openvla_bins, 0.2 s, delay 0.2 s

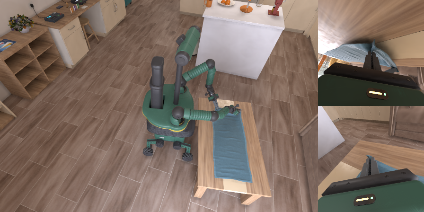R 869 49 2051, 76 6 65, 45 68 -58, 5. L 638 18 2076, 39 92 10, 84 -40 37, 3. Base. Camera 2103, 0 -64 -76

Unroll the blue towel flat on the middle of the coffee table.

130 128 143 127 126 129 9 129 128 142 132 126 131 2 128 128 128
